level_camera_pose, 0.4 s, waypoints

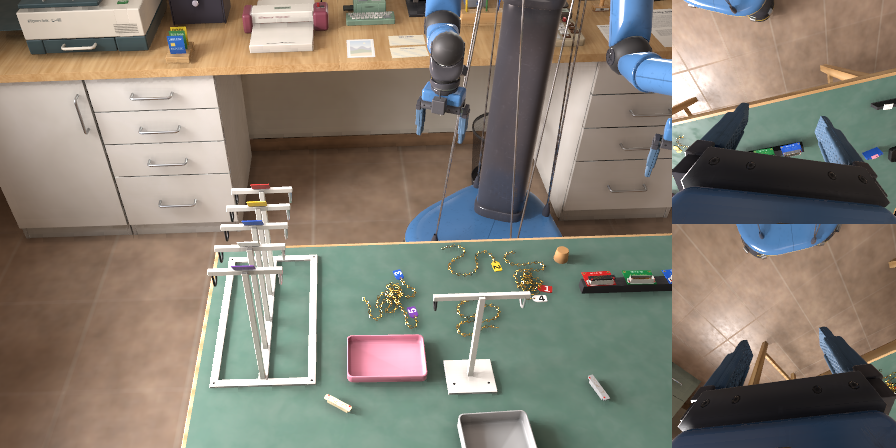R 228 923 1392, 0 100 0, 92 0 -40, 94. L 707 901 1169, 0 100 0, 92 0 -40, 94. Base. Camera 1055, -2 66 75, 100 3 0
R557731598500600500592500460094 L677725542500600500592500460094 B500500500

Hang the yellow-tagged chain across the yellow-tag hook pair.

R558732597500600499589500454054
